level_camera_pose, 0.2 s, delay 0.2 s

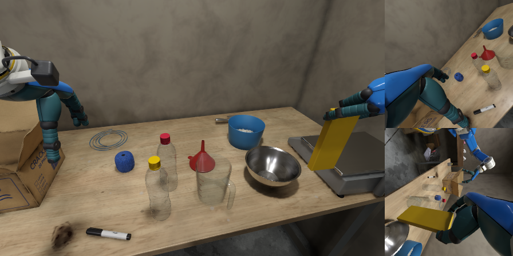R 289 166 316, -7 71 70, -100 0 -10, 32, tips 15 14 124, 16 78 126, 6 45 63. L -232 200 296, 0 100 -1, 10 0 -99, 96, tips 15 12 123, 21 -106 124, 4 -106 125. Base. Head -6 31. Camera 481, 0 53 85, 100 0 0
R572542329493571570400500490032t500500500i500500500m500500500 L442550324500600499510500401096t500500500i500500500m500500500 B500500500 E500500

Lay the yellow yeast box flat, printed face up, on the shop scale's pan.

R572541328493571570400501490017t501520496i502479496 L442550323500600500510500401096 B585491510
